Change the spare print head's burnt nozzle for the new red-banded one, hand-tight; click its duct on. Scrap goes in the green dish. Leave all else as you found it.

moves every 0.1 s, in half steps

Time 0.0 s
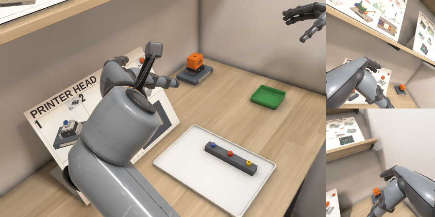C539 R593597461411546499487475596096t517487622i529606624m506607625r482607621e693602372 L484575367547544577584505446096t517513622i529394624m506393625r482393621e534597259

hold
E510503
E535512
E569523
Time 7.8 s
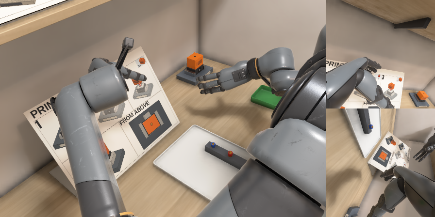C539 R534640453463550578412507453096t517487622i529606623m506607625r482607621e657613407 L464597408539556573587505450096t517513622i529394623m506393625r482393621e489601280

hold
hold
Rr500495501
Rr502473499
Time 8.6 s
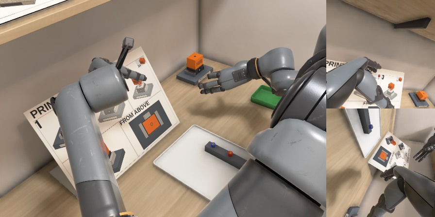C539 R534640453463550578412507453096t517487622i529606623m506607625r487540579e657613407 L464597408539556573587505450096t517513622i529394623m506393625r482393621e489601280

Rr500499491
Rr500500497
R503498508496502500500t500504501i500496501m500496500
R506494528486506502500m500495500
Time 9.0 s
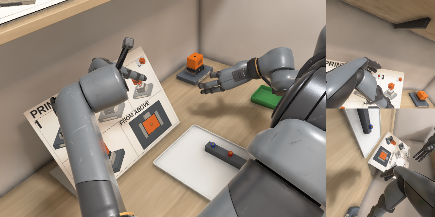C539 R534640454463551577412506454096t517488622i529605624m506606625r487540568e657613408 L464597408539556573587505450096t517513622i529394623m506393625r482393621e489601280

R509488545472512502500t500504501i500496501m500495500
R512486557459518502500t500504501m500499500
R512484562453524504500t500511502i500495501m500497500r500500498
R508484560452528503500t500503501i500498500m500499500r500500499
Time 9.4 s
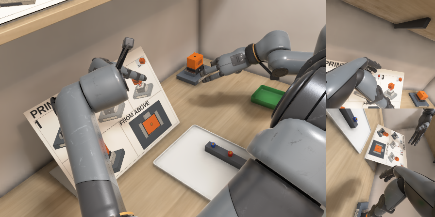C539 R537638465471570565406494465090t517495624i528600625m506602625r487540567e657609418 L464597408539556573587505450096t517513622i529394623m506393625r482393621e489601280

R506488555452532503500t500507501i500497500m500496500r500500499
R506490550453536504500t500496499i500501499m500499500r500500501
R505492547456538503500t500497499i500501500m500499500
R504494547459540502500
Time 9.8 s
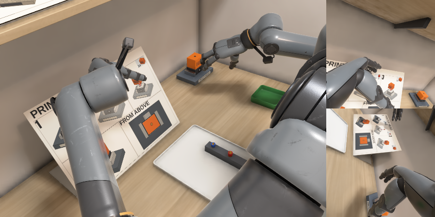C539 R538636475483589543401484495087t517496624i528599625m506599625r487540567e651611425 L464597408539556573587505450096t517513622i529394623m506393625r482393621e489601280

R504496547463542502500
R503498544466546501500
R502498541468548502500
R501498538472550502500
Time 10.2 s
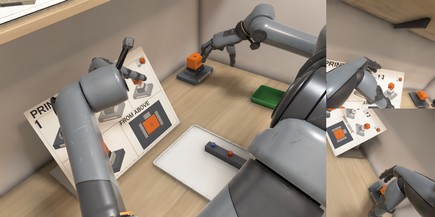C539 R539636484493597522406486532088t517494624i528599625m506599625r487540567e641616426 L464597408539556573587505450096t517513622i529394623m506393625r482393621e489601280

R501500538477552502500
R499502538480552504500
R500502536483554507500
R499504533487556509500
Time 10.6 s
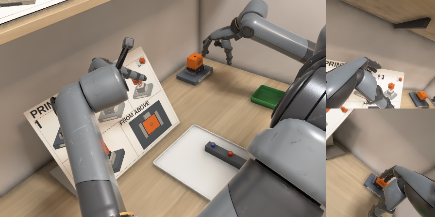C539 R539636492495600508427491567088t517494624i528599625m506599625r487540567e631621426 L464597408539556573587505450096t517513622i529394623m506393625r482393621e489601280

R497506532490556511500
R496506530494554513500
R496506527497554514500
R495508524500554518500
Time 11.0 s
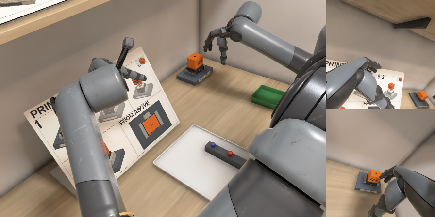C539 R539637498487599505461491592088t517494624i528599625m506599625r487540567e621625422 L464597408539556573587505450096t517513622i529394623m506393625r482393621e489601280

R496508522501552521500
R496510521504550524500
R496510518506550528500
R495510515507548530500e486508475
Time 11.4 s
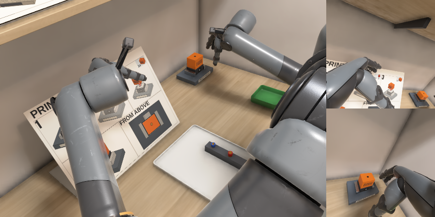C539 R537639503473595514501486599088t517494624i528599625m506599625r487540567e612628414 L464597408539556573587505450096t517513622i529394623m506393625r482393621e489601280

R493512514506546532500e503502490
R494514513508544538500e510502494
R493514510509540540500e514502494
R493514510510538543500e514500494
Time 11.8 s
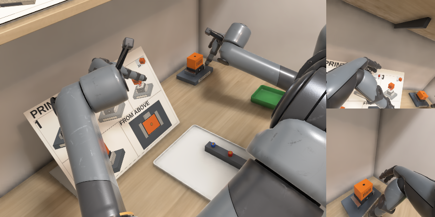C539 R535642507456584531537486592088t517494624i528599625m506599625r487540567e614629412 L464597408539556573587505450096t517513622i529394623m506393625r482393621e489602280

R494512508509536545500e510500494
R493514505509532545500e510500494
R495512506509526540500e509500496
R496510504508518533500e504502493
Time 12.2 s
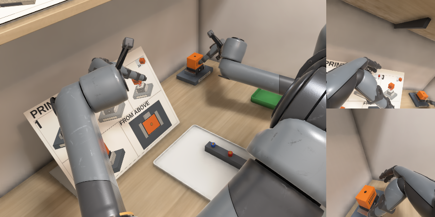C539 R533644509441565548560495580088t517494624i528599625m506599625r487540567e616629411 L464597408539556573587505450096t517513622i529394623m506393625r482393621e489601280

R496506503505512522500
R497502501502506510500
R500498500501502503500
hold
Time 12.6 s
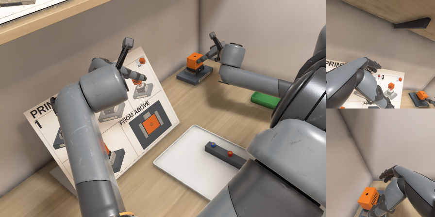C539 R533644509438557553565500576088t517494624i528599625m506599625r487540567e615629410 L464597408539556573587505450096t517513622i529394623m506393625r482393621e489601280

hold
R491510509
R480518517
R471526523
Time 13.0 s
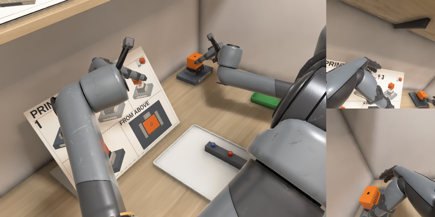C539 R530647512438557553565500576088t517494624i528599625m506599625r487540567e613629411 L464597408539556573587505450096t517513622i529394623m506393625r482393621e489601280

R467530526t500503500i500498500m500497500
R470528525t500505500i500496500m500495500
R476522522t500505500i500496500m500495500
R481518515t500505500i500496500m500495500
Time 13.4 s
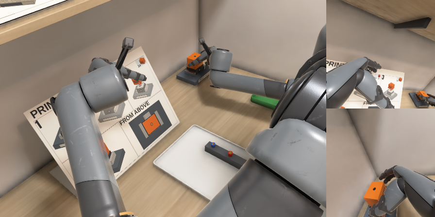C539 R524652517438557553565500576079t517500624i528595625m506594625r487540567e606628416 L464597408539556573587505450096t517513622i529394623m506393625r482393621e489601280

R486512511t500505500i500496500m500495500
R493506505t500505500m500495500
Rt500505500i500496500m500495500
Rt500505500i500496500m500495500
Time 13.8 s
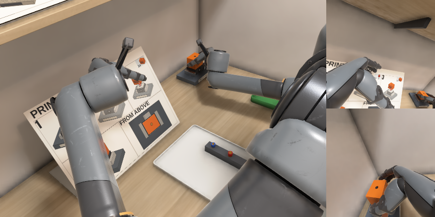C539 R522653518438557553565500576068t517505624i528590625m506588625r487540567e604627417 L464597408539556573587505450096t517513622i529394623m506393625r482393621e489601280

Rt500505500m500495500
Rt500504500i500497500m500495500
Rt500504500i500496500m500495500
Rt500504500m500495500
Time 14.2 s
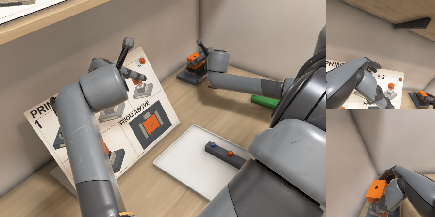C539 R522653518438558553565500576057t517510624i527586625m506582625r487540567e604627417 L464597408539556573587505450096t517513622i529394623m506393625r482393621e489601280

Rt500504500i500496500m500495500
R500500500t500499500i500496500m500499500
Ri500496500m500501500
Ri500496500
Ri500495500
Rt500501500i500500499m500499500
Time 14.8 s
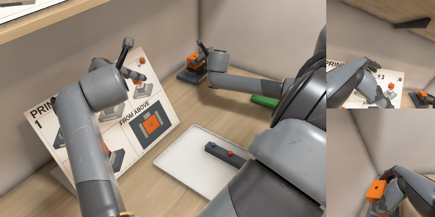C539 R522653518438558553565500576055t517510624i527580625m506582625r487540567e604627417 L464597408539556573587505450096t517513622i529394623m506393625r482393621e489601280

Rt500515499i500494499m500493499r500500498
Rt501528495i499487498m500486497r500500497
Rt503537491i499482497m500482495
Ri499482497r500500497
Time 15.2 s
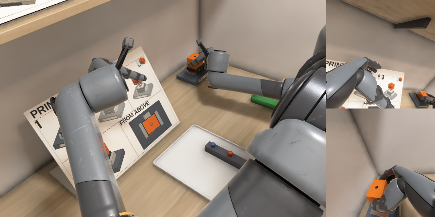C539 R522654518438558553565500576050t517514623i527580624m506580624r487540564e604627417 L464597408539556573587505450096t517513622i529394623m506393625r482393621e489601280

R502494501t503537490i498479496m500480494r500500497
R502486501r500500497
R500480500r500500497
R501474498
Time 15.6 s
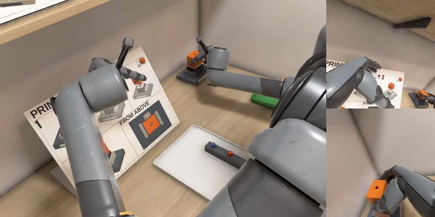C539 R522651518438558553565500576050t516514624i527579624m506580624r487540560e604627417 L464597408539556573587505450096t517513622i529394623m506393625r482393621e489601280

R501462498t505537490m500481495r500501497e504498506
R500446500e503498508
R501446503e499498506
R500458500r500501498e496498503
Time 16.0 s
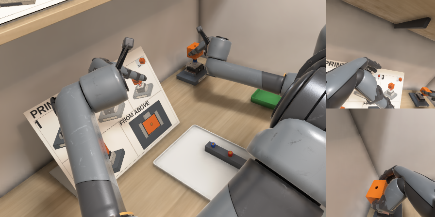C539 R522640518438558553565500576050t517514624i527579624m506580624r487541558e605627418 L464597408539556573587505450096t517513622i529394623m506393625r482393621e489601280

R500476500
hold
hold
hold
R516498490
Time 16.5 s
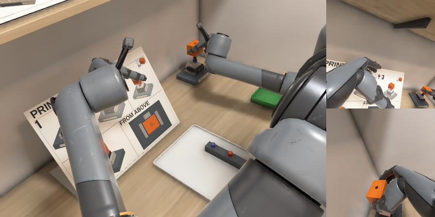C539 R522639518438558553565500576050t517513624i527579624m506580624r487542556e604627418 L464597408539556573587505450096t517513622i529394623m506393625r482393621e489601280

R535500479
R554514467
R566528457501502503500e563512453
R570544454
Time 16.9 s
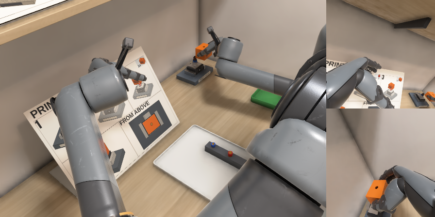C539 R533641512438557553565500576050t517513624i527579624m506580624r487542556e614629411 L464597408539556573587505450096t517513622i529394623m506393625r482393621e489601280

R566554457
R553564461
R539568470
R522562482e521498484
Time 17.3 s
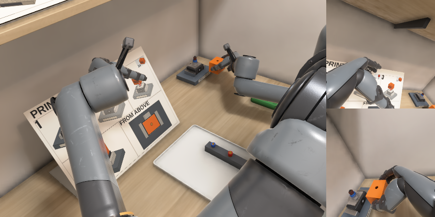C539 R545654504438557554566500576050t517514624i527579624m506580624r487542556e625629401 L464597408539556573587505450096t517513622i529394623m506393625r482393621e489601280

R510548494
R503538499
R500530500497500501500
R498518499
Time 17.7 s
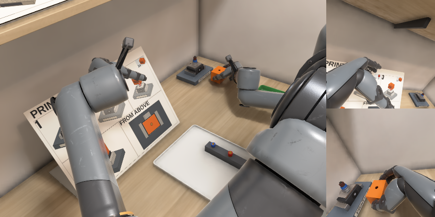C539 R546663503437557553565501576050t517513624i527579624m506580624r487542556e626629400 L464597408539556573587505450096t517513622i529394623m506393625r482393621e489601280

hold
hold
hold
R502502501
R502504501
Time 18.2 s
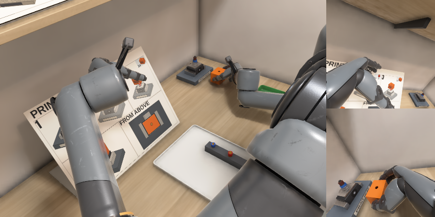C539 R546664503437557553565501576050t517513624i527579624m506580624r487542556e625629400 L464597408539556573587505450096t517513622i529394623m506393625r482393621e489601280

R500508500
R500508500
R500508500
R500510500
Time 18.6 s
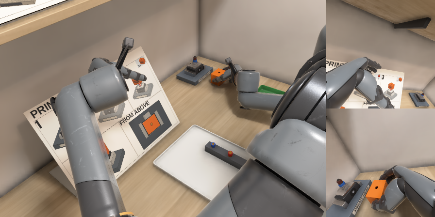C539 R546666503437557553565501576050t517513624i527579624m506580624r487542556e625629400 L464597408539556573587505450096t517513622i529394623m506393625r482393621e489601280

R500510500
R501510498
R500500500
hold
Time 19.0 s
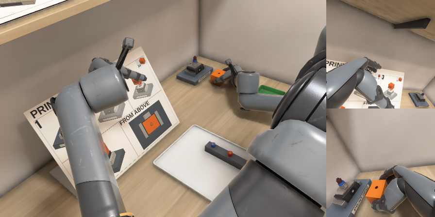C539 R546667503437557553565501576050t517514624i527579624m506580624r487542556e625629400 L464597408539556573587505450096t517513622i529394623m506393625r482393621e489601280

hold
R500500500500500500500
hold
hold
Rt503523496i499488499m500488498r500501500
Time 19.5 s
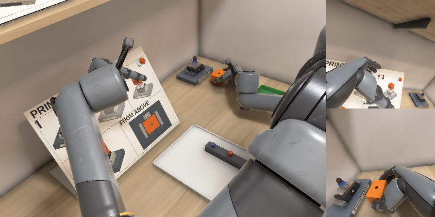C539 R546667503437557553565501576050t517513624i527579624m506580624r487542556e625629400 L464597408539556573587505450096t517513622i529394623m506393625r482393621e489601280

Rt500504500i500498500m500498500r500501500
Rt500499500i500501500m500501500r500499500
Rt500499500i500501500m500501500r500499500
R498500499t500499500i500502500m500502500
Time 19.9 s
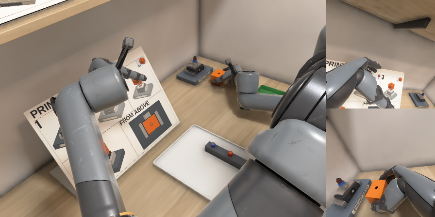C539 R546667503437557553565501576054t517511624i527581625m506582625r487542556e625629400 L464597408539556573587505450096t517513622i529394623m506393625r482393621e489601280

Rt500498500i500502500m500502500
Rt500492500i501507500m500507500r500499503
R503498499t500489500i501512500m500512500r500499505
R510492494i501509500m500510500r500499508
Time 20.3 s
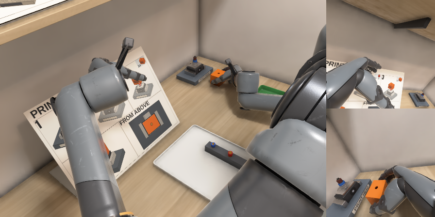C539 R546666503437557553565501576072t517502624i528591625m506591625r487541560e625629400 L464597408539556573587505450096t517513622i529394623m506393625r482393621e489601280

R519484485t500496500m500504500
R524478478r500500505
R527476478t500502500i500497500m500498500r500500503
R521472481498498495500t500507500i499492500m500492500
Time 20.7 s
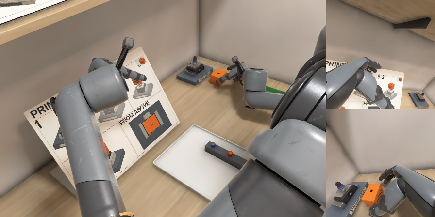C539 R551662498438557553565501576074t517501624i528591625m506592625r487540566e630629395 L464597408539556573587505450096t517513622i529394623m506393625r482393621e489601280

R511470487496498489500t500511500i499488500m500488500
R487468505490496479500t500510500i499488500m500488500e488502523
R463466520486494471500t500510500i499488500m500488500e463506553
R448464528481494466500t500509500i499488500m500488500e441506569
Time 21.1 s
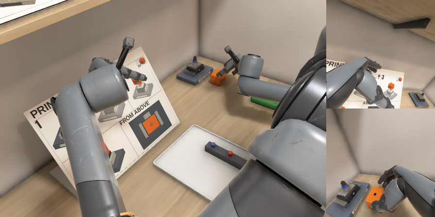C539 R547655499447571546562496578047t517513624i526576625m506577625r487540567e628629400 L464597408539556573587505450096t517513622i529394623m506393625r482393621e489601280

R446466531478492462500t500509500i499493500m500492500
R446464531478492462500t500509500i499495500m500494500
R448464532478492464500t500501499m500497499
R450464533477490466500t501512497i499490498m500491497r500500498
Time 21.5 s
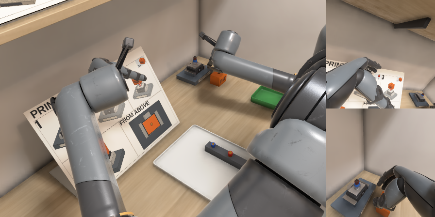C539 R536648506466589530556494583031t517521623i526569625m506569624r487540567e611628415 L464597408539556573587505451096t517513622i529394623m506393625r482393621e489601280

R449464535477490466500t500503500i500498500m500499500r500500501
R451464536477490466500t501509499i500496499m500497499r500500499
R451466536476490468500t501518496i499493498m500493498r500500497
R454472533477490471500t500499501i500503501m500502501r500500501
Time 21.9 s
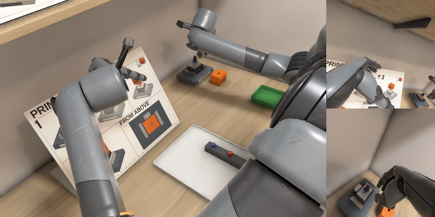C539 R527641513488599511549496587009t518536621i525561623m506562622r487540564e592619430 L464597408539556573587505451096t517513622i529394623m506393625r482393621e489601280

R461478530479490474500r500500501
R472492520485492481500r500500502
R483504512490494488500i500502500
hold
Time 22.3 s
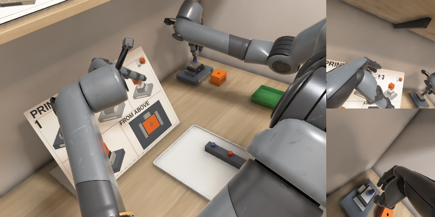C539 R522641516501600500544500590025t517526624i525568625m506568625r487540566e581610438 L464597408539556573587505451096t517513622i529394623m506393625r482393621e489601280

R499502502
hold
hold
R498512508
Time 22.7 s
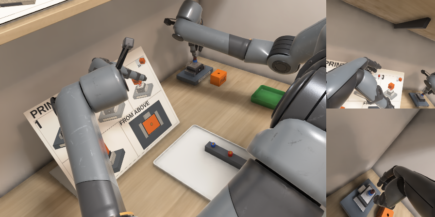C539 R522641517500600500544500590025t517526624i525568625m506568625r487540566e580610438 L464597408539556573587505450096t517513622i529394623m506393625r482393621e489601280

R495526515
R495530515
R497530510
R498526504
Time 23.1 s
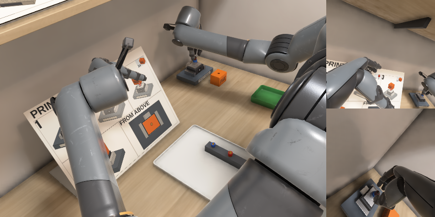C539 R521647519500600500544500590026t517526624i525568625m506568625r487540566e579609439 L464597408539556573587505450096t517513622i529394623m506393625r482393621e489601280

R500522500t500505500i500497500m500497500
R501512498t500507500i500495500m500495500
R500504500i500495500m500494500
Rt500506500i499495500m500494500
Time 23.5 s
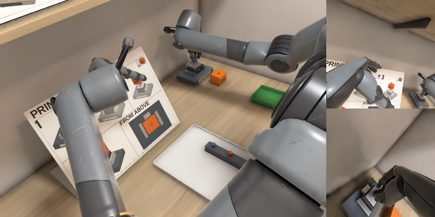C539 R521650519500600500544500590014t517532624i525563625m506563625r487540566e579609438 L464597408539556573587505450096t517513622i529394623m506393625r482393621e489601280

Rt500505500i500495500m500494500
Rt500500499i499495500m500494500
R500500500i499494500m500494500
Ri499494500m500494500
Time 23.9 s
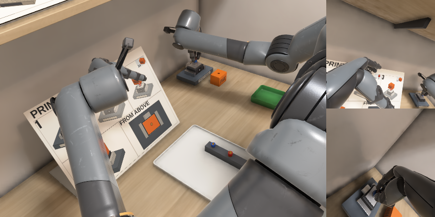C539 R521650519500600500544500590008t517532624i524557625m506556625r487540566e579609438 L464597408539556573587505450096t517513622i529394623m506393625r482393621e489601280

Rt500501500i500499500m500498499
Rt501512497i500496498m500496497r500500499
Rt502522493i499492496m500492495r500500497
Rt503527489i499488494m500488493
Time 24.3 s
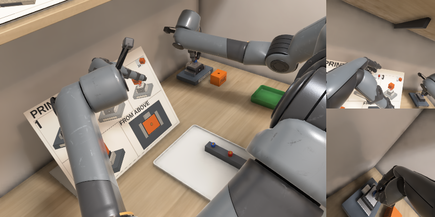C539 R521650519500600500544500590005t517534623i524556624m506556625r487540565e579609438 L464597408539556573587505450096t517513622i529394623m506393625r482393621e489601280

Rt503525490m500487493r500500497
R500498500500486500500t502518494i499492497m500489495r500500497e518506504
R499498497500466500500r500500497
R499496497499442502500r500500497
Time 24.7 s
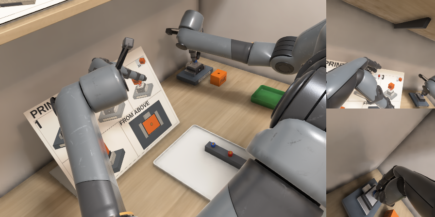C539 R521650519501600500528499596005t518535623i524557625m506556625r487540561e583611439 L464597408539556573587505450096t517513622i529394623m506393625r482393621e489601280

R498498499499422502500m500490495r500500497
R500498500499410502500
R498498499499406502500t498519493i499488496m500491495r500501498e579506517
R496498498499406502500t496521491i499486494m500490494
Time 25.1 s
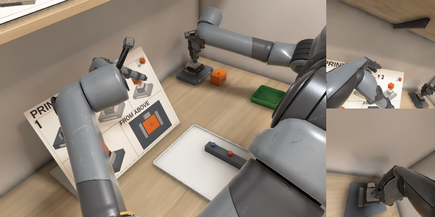C539 R521650519501600500463500593003t522536623i525558625m506553624r487541558e599614440 L464597408539556573587505450096t517513622i529394623m506393625r482393621e489601280

R496496498499406502500t496523490i499484493r500501499 L498500499
R496496498501426503500i499483493r500501499
R496496500502464501500m500494496r500501499
Rr500501499
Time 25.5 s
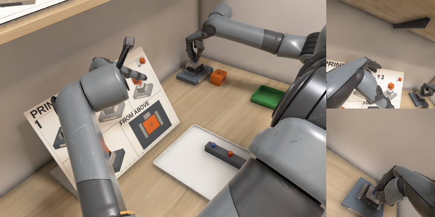C539 R521650519500600501428500569002t518536623i524557625m506552623r487542557e607612445 L464597408539556573587505450096t517513622i529394623m506393625r482393621e489601280

R496496498
hold
R498500499500500500500
hold
